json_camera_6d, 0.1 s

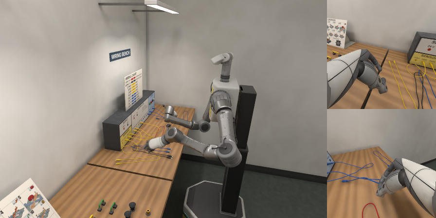R 54 91 2012, -38 55 74, 79 -21 57, 0, tips 18 42 123, 19 57 124, 7 48 68, -11 46 60. L -85 260 1363, -23 53 82, 94 -11 33, 12, tips 16 -31 122, 18 -71 123, 7 -47 80, -11 -43 71. Base. Camera 932, 2 -93 -37
{"right": {"position": [0.054, 0.091, 2.012], "rotation": [-0.471, -0.805, 0.360, 0.795, -0.209, 0.570], "gripper": 0.000, "thumb": [0.018, 0.042, 0.123], "index": [0.019, 0.057, 0.124], "middle": [0.007, 0.048, 0.068], "ring": [-0.011, 0.046, 0.060]}, "left": {"position": [-0.085, 0.260, 1.363], "rotation": [-0.265, -0.842, 0.470, 0.937, -0.108, 0.333], "gripper": 0.012, "thumb": [0.016, -0.031, 0.122], "index": [0.018, -0.071, 0.123], "middle": [0.007, -0.047, 0.080], "ring": [-0.011, -0.043, 0.071]}, "base": [0.000, 0.000, 0.000]}

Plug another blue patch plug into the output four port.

{"right": {"position": [0.050, 0.093, 2.009], "rotation": [-0.488, -0.801, 0.348, 0.779, -0.219, 0.588], "gripper": 0.000, "thumb": [0.020, 0.056, 0.117], "index": [0.022, 0.043, 0.117], "middle": [0.007, 0.048, 0.068], "ring": [-0.011, 0.046, 0.060]}, "left": {"position": [-0.084, 0.260, 1.363], "rotation": [-0.265, -0.842, 0.470, 0.937, -0.109, 0.333], "gripper": 0.012, "thumb": [0.017, -0.031, 0.123], "index": [0.018, -0.070, 0.124], "middle": [0.007, -0.047, 0.080], "ring": [-0.011, -0.043, 0.071]}, "base": [0.000, 0.000, 0.000]}
